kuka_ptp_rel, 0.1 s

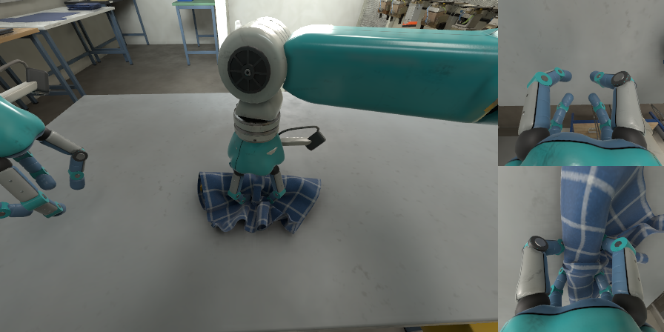R joints 57 8 -70 81 56 -89 -66, 375 22 888, -1 0 -100, -81 59 1, 32, tips 0 -24 119, 23 0 118, 0 21 118, -18 0 117. L joints 73 73 -99 139 -112 65 47, 277 273 970, -1 0 -100, 78 -62 -1, 40, tips 0 27 123, 27 0 123, 0 -27 123, -26 0 123. Torso joints 571. Base. Head 6 45. Camera 157 8 1167, 70 7 -71, 10 -99 0

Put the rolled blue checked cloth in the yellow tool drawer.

R: PTP_REL {A1 0.05, A2 0.00, A3 0.03, A4 0.09, A5 0.03, A6 -0.08, A7 0.07}
R: GRIP(17.1)
R: SET_thumb({thumb_x 0.0, thumb_y 1.3, thumb_z 0.1})
R: SET_index({index_x -1.7, index_y 0.0, index_z -1.0})
R: SET_middle({middle_x 0.0, middle_y -1.8, middle_z -1.0})
R: SET_ring({ring_x 2.0, ring_y 0.0, ring_z -0.1})
L: GRIP(39.9)
